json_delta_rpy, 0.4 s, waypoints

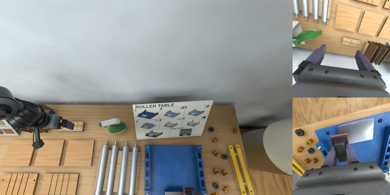R 13 -222 121, 0 0 -100, 4 100 0, 32. L 329 390 312, 0 0 -100, 0 100 0, 94. Base. Head 0 69. Camera 216 0 964, 36 0 -93, 0 -100 0

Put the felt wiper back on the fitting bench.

{"right": {"position": {"x": 135.3, "y": -90.4, "z": -6.5}, "rotation": {"roll": 0.3, "pitch": 0.0, "yaw": -20.2}, "grip": 0.16}, "left": {"position": {"x": 0.0, "y": 0.0, "z": -0.2}}}
